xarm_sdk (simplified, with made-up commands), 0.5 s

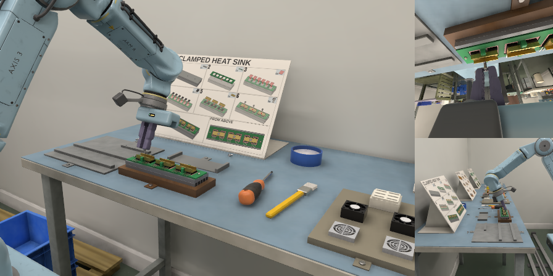R 457 -58 74, -40 0 -92, -1 -100 0, 8. Base. Camera -156 -639 335, 81 52 -28, 54 -84 2
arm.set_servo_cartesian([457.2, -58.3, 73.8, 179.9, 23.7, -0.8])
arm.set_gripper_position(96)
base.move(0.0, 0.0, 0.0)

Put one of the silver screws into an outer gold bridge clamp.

arm.set_servo_cartesian([460.1, -59.1, 65.0, 180.1, 31.3, -0.8])
arm.set_gripper_position(86)
base.move(0.0, -0.1, 0.0)
